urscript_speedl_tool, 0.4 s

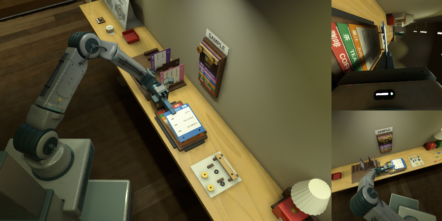R 19 914 698, 54 17 -82, 8 -99 -15, 1. Base. Camera 984, -1 79 61, 100 1 0

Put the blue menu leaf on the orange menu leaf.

speedl(in_tool([0.001, -0.010, 0.001, -0.02, 0.00, -0.01]), a=5)
rq_move(255)
set_base([0.000, 0.000, 0.000])
